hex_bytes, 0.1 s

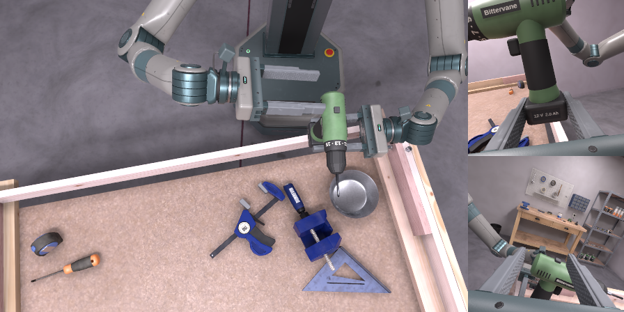R 161 670 332, 99 14 0, 3 -20 -98, 74. L 200 858 303, -100 5 -4, -4 0 100, 62. Camera 1050, -1 96 28, 100 1 0

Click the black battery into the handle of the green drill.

7EE8168847EE7E38346B180080080080080080097D
